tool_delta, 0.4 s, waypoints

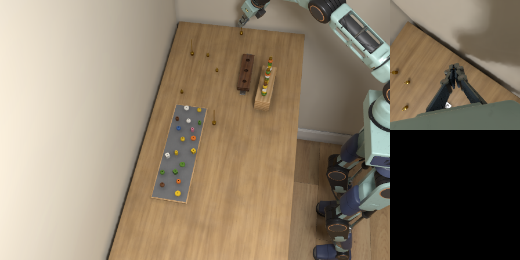R 164 1392 1521, -27 90 33, 78 0 63, 2. Base. Camera 1468, -3 83 56, 100 3 0

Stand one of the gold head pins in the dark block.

R498492479498500504498
